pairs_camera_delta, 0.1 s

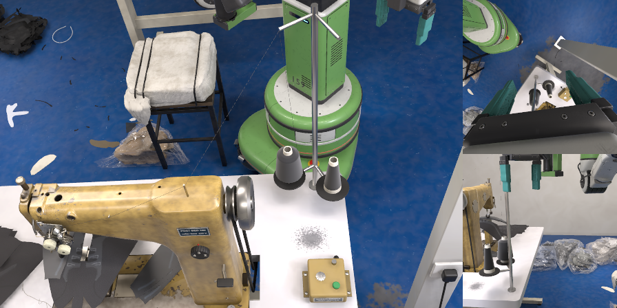R 379 -281 1134, 13 61 78, 67 52 -52, 94. Camera 1230, -13 -61 -78

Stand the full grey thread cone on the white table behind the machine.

grip=-11
